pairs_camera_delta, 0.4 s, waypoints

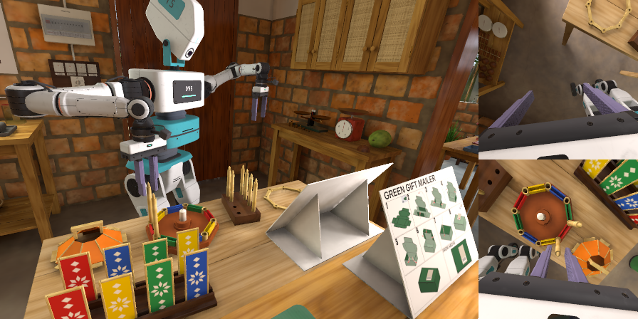R -293 95 766, -5 94 35, -56 26 -79, 34. L 111 -245 1358, -6 94 35, -44 29 -85, 128. Base. Camera 538, 6 -94 -35

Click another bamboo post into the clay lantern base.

R: position x=+14 y=-52 z=-12 rotation rx=+0.0 ry=-0.1 rz=+0.4 | L: position x=+0 y=+0 z=+0 | base forward=+0 left=+0 turn_left=+0.0
